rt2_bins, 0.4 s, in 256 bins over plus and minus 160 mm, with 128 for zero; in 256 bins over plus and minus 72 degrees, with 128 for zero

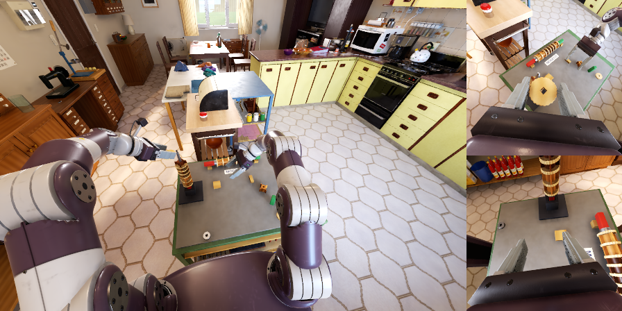R 540 -102 203, -5 72 -70, 100 7 0, 71. L 533 160 394, 44 -57 -70, -79 -62 1, 57. Base. Camera 23 -16 837, 69 -14 -71, -19 -98 0

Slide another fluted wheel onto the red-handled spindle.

0 117 61 89 129 128 131 63 128 128 128 128 128 128 119 128 128 128
